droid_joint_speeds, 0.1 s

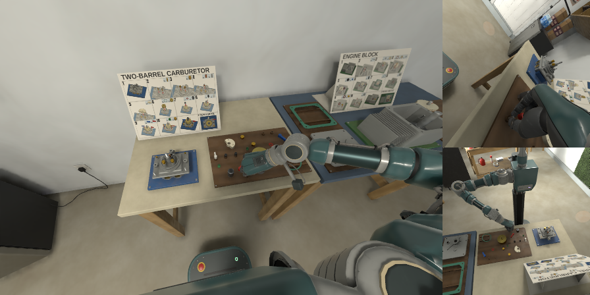R joints 82 79 -106 127 95 -36 -58, 384 -173 24, 26 0 -97, 0 100 0, 0, tips 15 38 124, 16 55 126, 6 44 71, -10 41 62, -21 39 56. Torso joints 691. Base. Head -10 52. Camera 126 -18 557, 60 -10 -79, -17 -98 0

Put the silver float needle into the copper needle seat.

[0.04, 0.03, 0.05, 0.03, 0.04, -0.07, 0.02, 1.00, 0.000, 0.000, 0.000, 0.000, 0.000, 0.000, 0.000, 0.000, 0.000, 0.000, 0.000, 0.000, 0.000, 0.000, 0.000, 0.000, 0.000, 0.000, 0.00, 0.00, 0.00]
